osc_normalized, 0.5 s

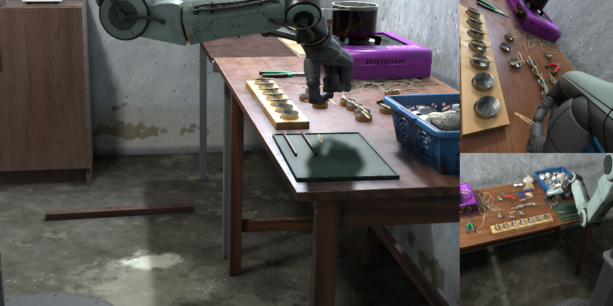R 652 -54 63, 4 2 -100, 74 67 4, 0, tips 22 46 129, 25 65 131, 8 53 85, -13 49 76. Camera 128 -1586 480, 19 93 -31, 98 -20 1

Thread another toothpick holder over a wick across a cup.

[-0.080, 0.251, 0.000, 0.007, 0.004, 0.532, 1.00, 0.000, 0.000, 0.000, 0.000, 0.000, 0.000, 0.000, 0.000, 0.000, 0.000, 0.000, 0.000]
